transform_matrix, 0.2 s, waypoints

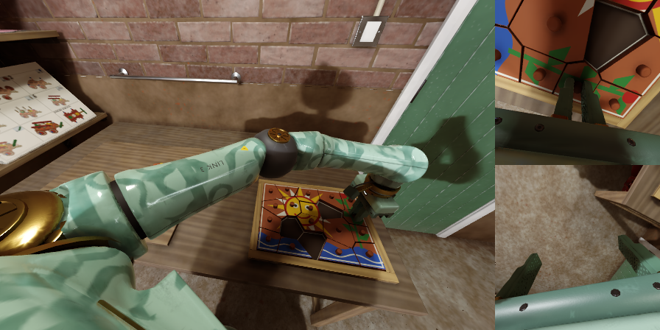R 402 -364 999, 1 1 -100, 42 91 1, 110. L 592 -51 836, 0 -1 -100, 78 62 0, 12. Base. Head 37 42. Camera 175 50 1283, 59 45 -67, 60 -80 0
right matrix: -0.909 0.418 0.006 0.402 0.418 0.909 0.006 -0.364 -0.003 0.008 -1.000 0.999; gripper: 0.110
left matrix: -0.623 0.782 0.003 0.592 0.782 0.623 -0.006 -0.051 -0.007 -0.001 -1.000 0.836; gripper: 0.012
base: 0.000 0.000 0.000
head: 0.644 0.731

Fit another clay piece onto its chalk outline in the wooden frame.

right matrix: -0.909 0.417 0.006 0.402 0.417 0.909 0.007 -0.364 -0.003 0.009 -1.000 0.999
left matrix: -0.623 0.782 0.004 0.591 0.782 0.623 -0.006 -0.051 -0.007 -0.001 -1.000 0.836; gripper: 0.000
